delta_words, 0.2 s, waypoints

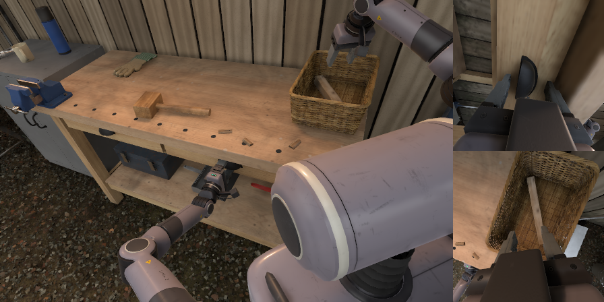R 310 391 781, -5 90 43, 100 2 8, 52. L -69 711 682, 43 -1 90, -2 -100 0, 72. Camera 763, -8 69 72, 99 11 0

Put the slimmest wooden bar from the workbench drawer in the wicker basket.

R right 0 L left 2 down 1 near 6 tipaway 0
